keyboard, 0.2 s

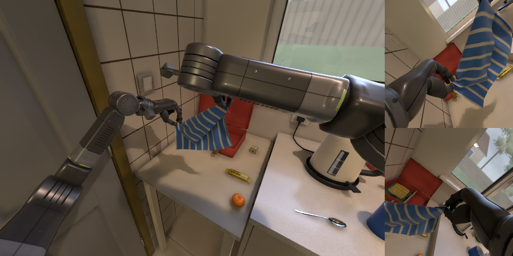R 97 190 445, 23 90 36, 49 -43 76, 0, tips 17 44 122, 24 56 125, 5 52 123, -10 43 56, -22 42 51. L -65 312 558, 35 89 28, -64 45 -62, 5, tips 15 -37 124, 24 -56 126, 7 -57 125, -10 -41 60, -21 -40 54. Base. Head 14 30. Camera 1438, 0 52 85, 100 0 0

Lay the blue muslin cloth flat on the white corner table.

L> d4 f11 s7 k4 q1 l1 z31 thumb -1 4 0 index -1 -5 -2 middle 0 -3 -2 ring 0 1 1
